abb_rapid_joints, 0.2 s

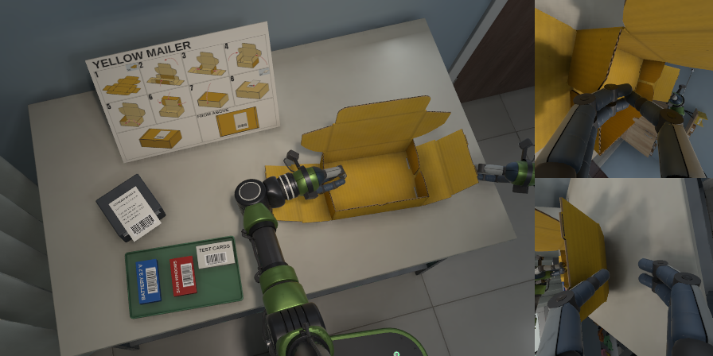R joints 33 19 51 83 -104 52, 556 -278 857, 40 66 -64, 1 -70 -72, 40, tips 0 -29 145, 12 28 147, -12 28 146. L joints 8 15 57 95 -86 71, 575 65 881, 19 -79 -59, 13 -57 81, 0, tips 0 9 145, 12 2 143, -12 1 144. Torso joints 705. Base. Camera 158 316 2144, 33 -6 -94, -14 -99 1
T_ROB_R: MoveAbsJ [33.2,18.8,50.5,82.7,-104.3,51.5], vmax, fine, tool0;
T_ROB_R: g_MoveTo 39.8;
T_ROB_R: Set_thumb [0.0,-28.9,145.2];
T_ROB_R: Set_index [11.5,28.0,146.7];
T_ROB_R: Set_middle [-11.5,28.0,146.4];
T_ROB_L: MoveAbsJ [7.9,15.1,57.1,95.4,-86.2,71.5], vmax, fine, tool0;
T_ROB_L: g_MoveTo 0.0;
T_ROB_L: Set_thumb [0.0,9.4,144.5];
T_ROB_L: Set_index [11.5,2.0,142.9];
T_ROB_L: Set_middle [-11.5,1.0,143.9];
Set_torso [705.1];
Set_base [0.0,0.0,0.0];

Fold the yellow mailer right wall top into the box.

T_ROB_R: MoveAbsJ [29.4,13.8,59.7,85.2,-101.1,56.1], vmax, fine, tool0;
T_ROB_R: Set_thumb [0.0,-29.0,145.2];
T_ROB_R: Set_index [11.5,28.1,146.6];
T_ROB_R: Set_middle [-11.5,27.3,146.6];
T_ROB_L: MoveAbsJ [7.8,16.4,53.2,96.3,-87.1,69.3], vmax, fine, tool0;
T_ROB_L: Set_thumb [0.0,8.4,143.5];
T_ROB_L: Set_index [11.5,-5.1,145.8];
T_ROB_L: Set_middle [-11.5,-4.1,146.1];
